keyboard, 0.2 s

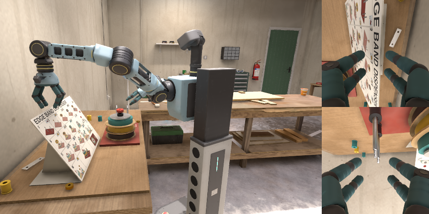R -203 298 1274, -81 59 -2, 2 0 -100, 46, tips 19 -31 131, 19 31 131, -19 31 131, -19 -31 131. L -462 204 785, 0 100 0, -99 0 -13, 34, tips 19 25 131, 19 -26 131, -19 -26 131, -19 25 131. Base. Camera 1322, 0 26 97, 100 -2 0

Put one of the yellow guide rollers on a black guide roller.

L> f17
